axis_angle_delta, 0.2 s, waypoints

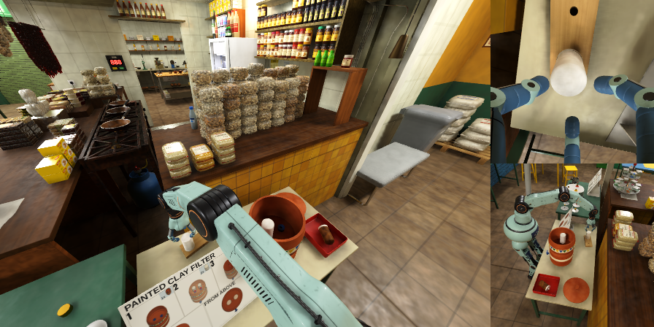R 586 279 150, 0 -1 -100, -100 8 0, 56, tips 0 -37 146, 31 18 146, -31 18 146. Base. Camera 52 176 889, 76 -31 -58, -38 -92 0

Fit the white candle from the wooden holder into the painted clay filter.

position: 0.1 0.1 -2.7; rotation: 0.35 -0.94 -0.08 0.2; gripper: 5.9; thumb: 0.0 -0.1 0.0; index: 0.1 0.1 0.0; middle: -0.2 0.0 0.0
base: 0.0 0.0 0.0
